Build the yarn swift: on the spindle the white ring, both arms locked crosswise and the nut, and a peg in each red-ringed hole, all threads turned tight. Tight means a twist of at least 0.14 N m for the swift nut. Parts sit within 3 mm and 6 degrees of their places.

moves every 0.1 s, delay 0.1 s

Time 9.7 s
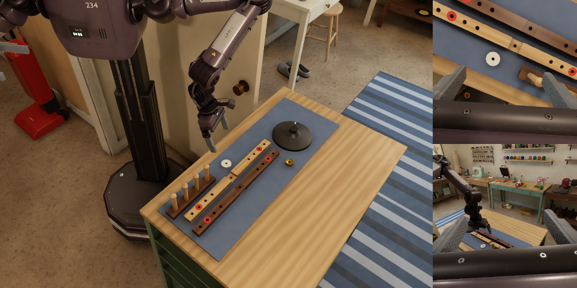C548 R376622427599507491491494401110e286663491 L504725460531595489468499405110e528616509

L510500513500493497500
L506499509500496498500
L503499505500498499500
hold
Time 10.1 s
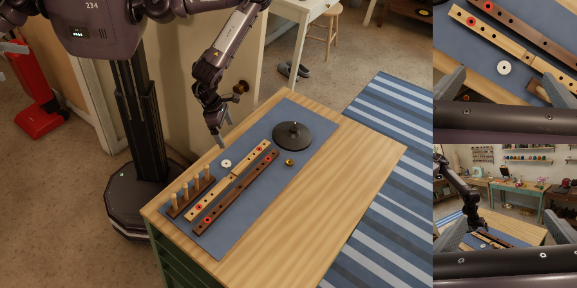C548 R376622427599507491491495401110e286663491 L508725464535593492476500403110e528615510

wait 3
L499499501
L499499502
hold
L499499502
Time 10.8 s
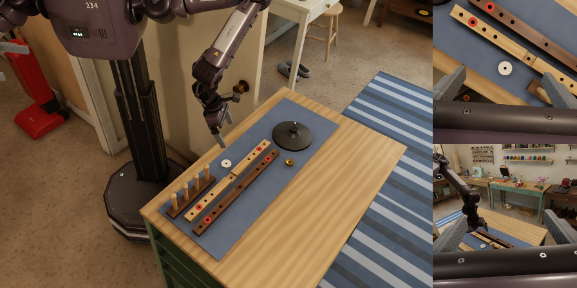C548 R376622427599507491491494401110e286663491 L508725465535593492477500403110e528615510

hold
hold
L500507500500501501460
L501517499500503501460
L501528498500505502460
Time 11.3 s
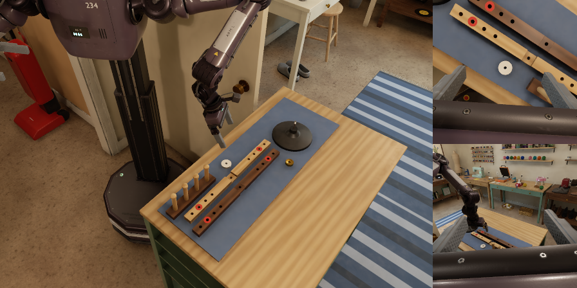C548 R376622427599507491491494401110e286663491 L508727465535593492476500403110e528615510

L501537498500506502460
L500543499500508503461
L499546499500509503500
L499543500500508503500
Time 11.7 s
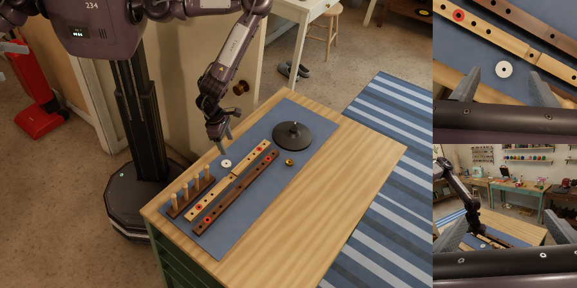C548 R376622427599507491491495401110e286663491 L509745463530595489466500406054e529624504

L499539500501507503500
L499532500500505502500
L499525501500503501500
L499517501500502500500
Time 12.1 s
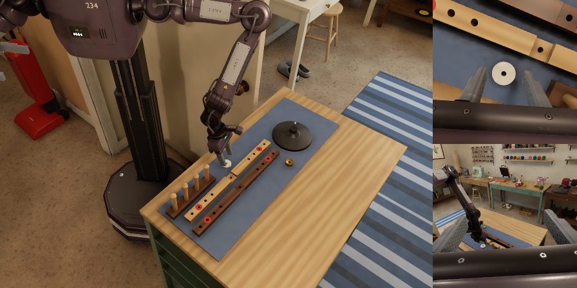C548 R376622427599507491491494401110e286663491 L508761463526596487457500410051e528633500

L499511501
hold
hold
L499499501
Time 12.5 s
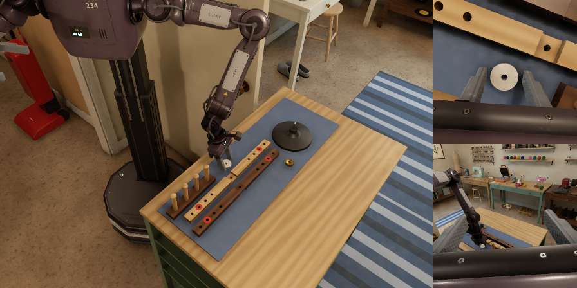C548 R376622427599507491491494401110e286663491 L508766463526596487456500410051e527635499

hold
L500500501
hold
L500501502
L500500501500500501460
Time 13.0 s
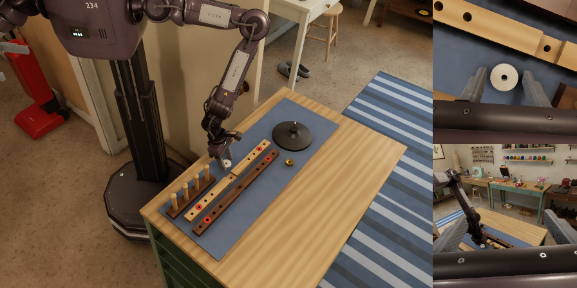C548 R376622427599507491491495401110e286663491 L509766463526596487456500410051e527636499

L499499501500500500460
L499499501500500500460
hold
hold
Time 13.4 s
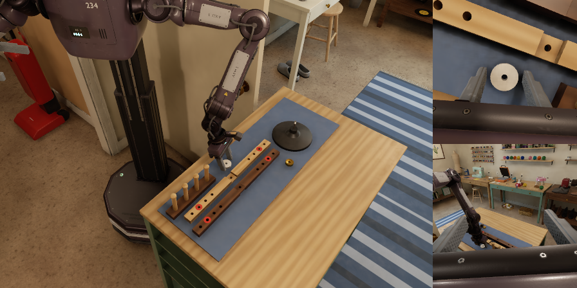C548 R376622427599507491491494401110e286663491 L508766463525596487456500410046e527636499

L500499501500500500461
L500498501
L500491501
L502482503
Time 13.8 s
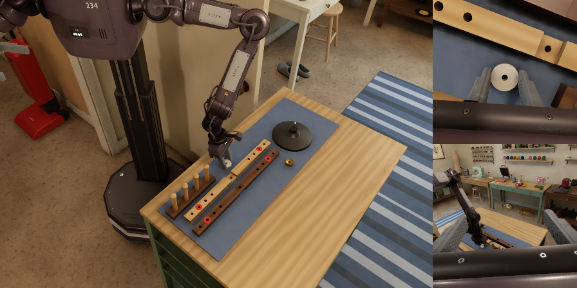C548 R376622427599507491491494401110e286663491 L509766463525596488456500410037e527635499

L510477508500503500500
L520475514500506500500
L530476521499509500500
L536479526499511500500e498463520
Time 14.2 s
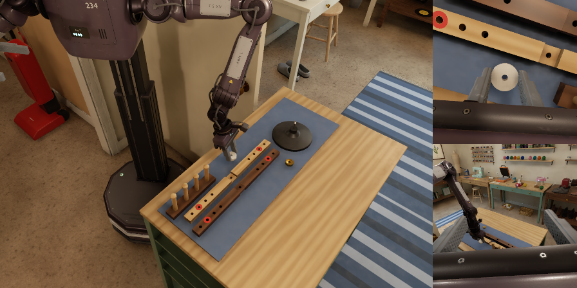C548 R376622427599507491491495401110e286663491 L515756467524596486451500413037e529625503

L539481527500514500500e496466519
L540483526500515500500
L542485528500516500500
L541486528500517500500
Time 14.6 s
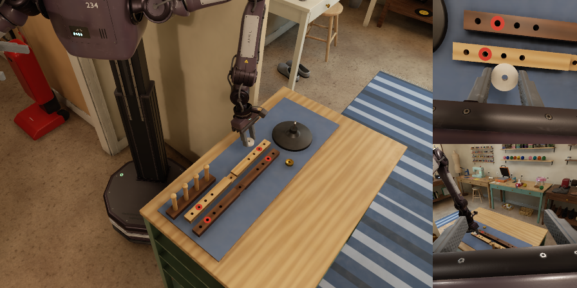C548 R376622427599507491491494401110e286663491 L535748480520596481431500427037e526607511

L541487528500517500500
L541488528499516500500
L541489529499516499500
L540490529500515499500
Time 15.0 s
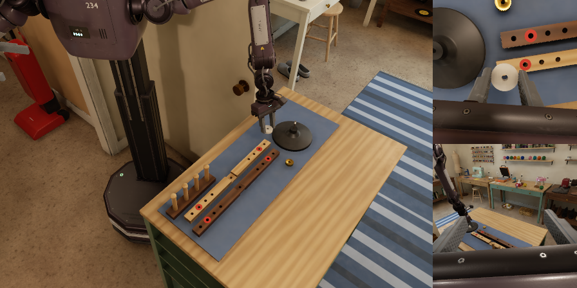C548 R376622427599507491491495401110e286663491 L551743490515596476417499444037e525602512

L539491527500514500500
L538492526500512500500
L533494523500510499500
L526497519500507499500
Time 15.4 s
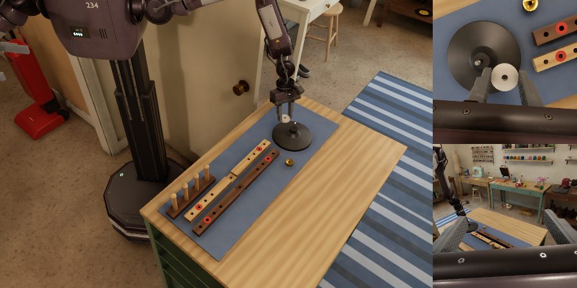C548 R376622427599507491491494401110e286663491 L569740502510596474407499462037e526605511

L519499514500504500500
L512501510
L506501505
L501500502
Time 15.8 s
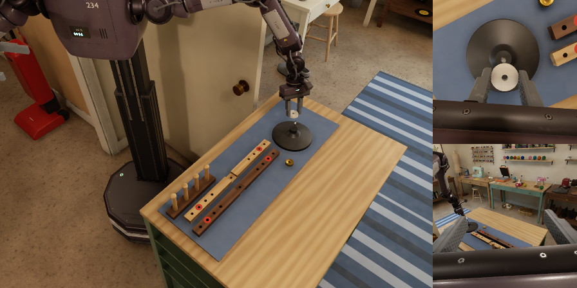C548 R376622427599507491491494401110e286663491 L576740507509596473405499468037e527611510

hold
hold
L501500496
L503501490
L504503489
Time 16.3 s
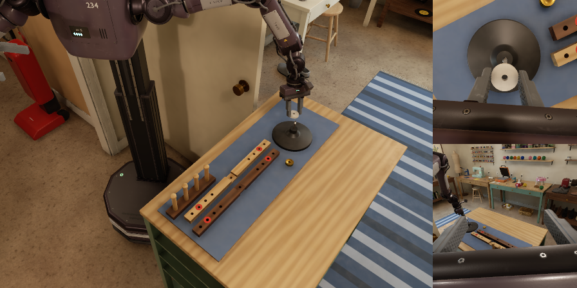C548 R376622427599507491491494401110e286663491 L577740506509596473405500467037e528612510

L503504491
L501504495
L500504498
L499505500
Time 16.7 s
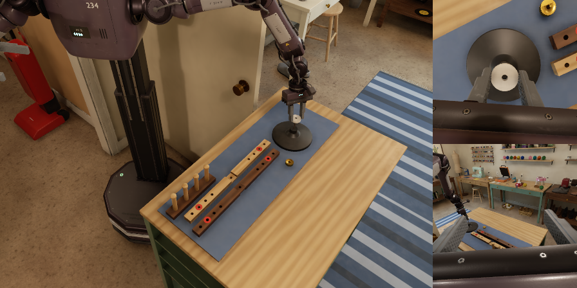C548 R376622427599507491491495401110e286663491 L579742501509596473405500467037e528614509

L499505501
L500506501
L499507501
L499507501
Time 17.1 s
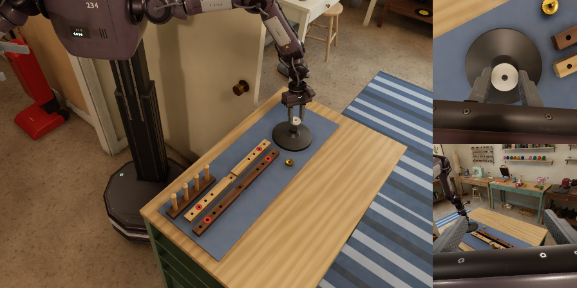C548 R376622427599507491491494401110e286663491 L579745501509596473405500467037e528617508

L500505502
L499503501
hold
hold
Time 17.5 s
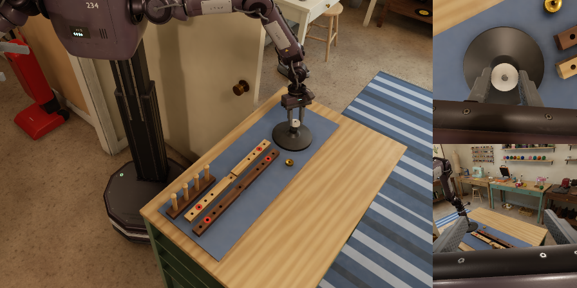C548 R376622427599507491491495401110e286663491 L579747501509596473405500467037e529619508

hold
L499503501
L499508501
L499510501
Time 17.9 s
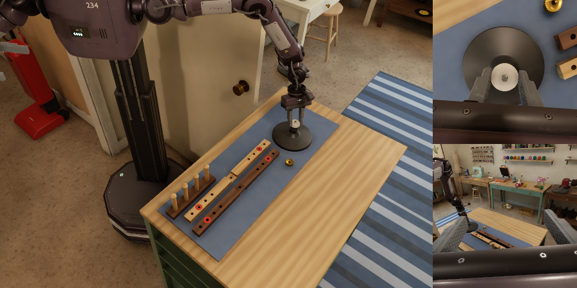C548 R376622427599507491491494401110e286663491 L579748501509596473405500467037e529620508

L500510502
L500508502
L499505501500500500513
L499503501
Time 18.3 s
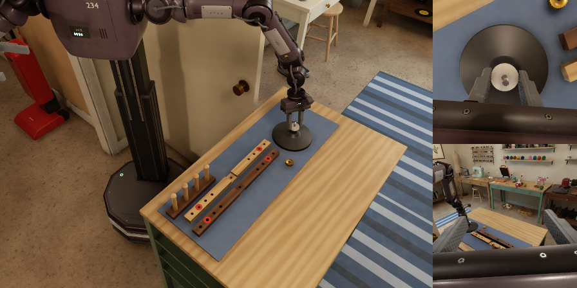C548 R376622427599507491491495401110e286663491 L579753501509596473405500467037e529625506

L499502501
hold
hold
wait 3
L498490504
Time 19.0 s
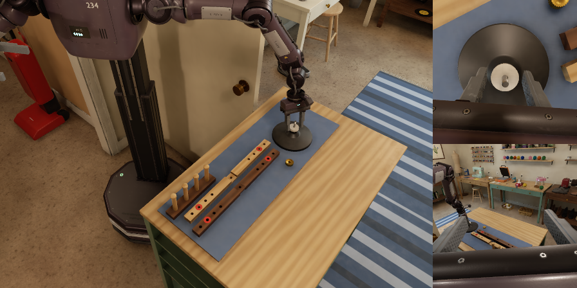C548 R376622427599507491491495401110e286663491 L579754501509596473405499467050e529626506

L496481507
L492471507499502499500
L485466503498505499490
L476469492497509499500
